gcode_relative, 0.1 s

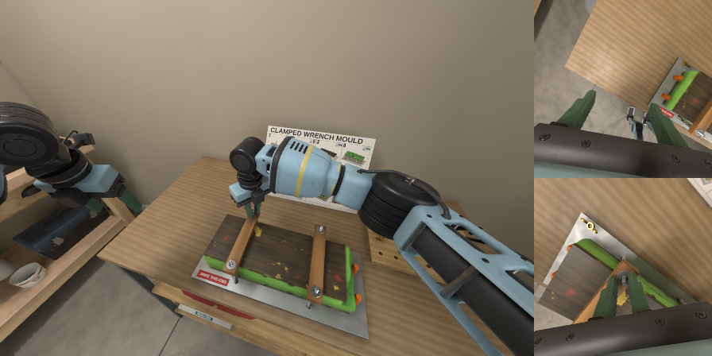R 515 44 142, 0 0 -100, 56 -83 0, 18. L 430 353 263, 21 1 -98, 2 -100 -1, 81. Base. Head 0 40. Camera 154 0 582, 77 0 -64, 0 -100 0

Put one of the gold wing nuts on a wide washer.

T1 G91 G1 X-0.2 Y0.2 Z7.2 A0.0 B0.0 C0.0 S30.2
T2 G91 G1 X8.9 Y-12.6 Z-10.4 A-0.3 B0.7 C2.0 S47.9
